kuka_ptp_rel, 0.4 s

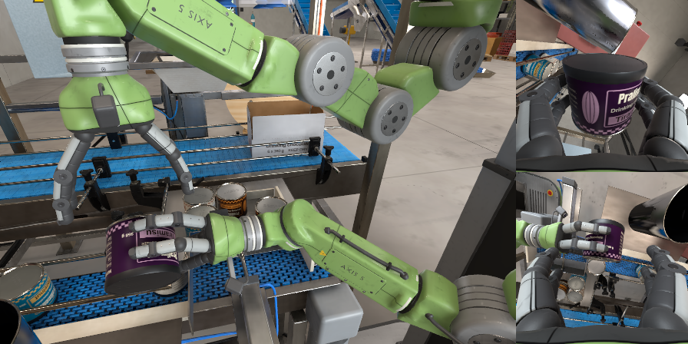R joints -13 58 50 12 110 165 105, 644 -47 357, 0 9 -100, 96 27 3, 126, tips 19 -71 147, 18 73 146, -18 71 147, -18 -73 146. L joints -41 8 12 88 86 56 84, 646 -48 248, 99 10 6, -10 47 88, 94, tips 19 57 148, 18 -53 147, -18 -54 147, -18 56 146. Torso joints 629. Camera 540 280 558, -18 -85 -50, -98 21 -1

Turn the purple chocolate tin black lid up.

R: PTP_REL {A1 0.54, A2 -3.38, A3 2.40, A4 2.20, A5 5.17, A6 -2.70, A7 10.33}
R: SET_ring({ring_x 0.0, ring_y 1.1, ring_z 0.9})
L: PTP_REL {A1 0.12, A2 -2.17, A3 4.09, A4 -2.24, A5 -0.05, A6 -0.41, A7 -43.03}
L: GRIP(78.8)
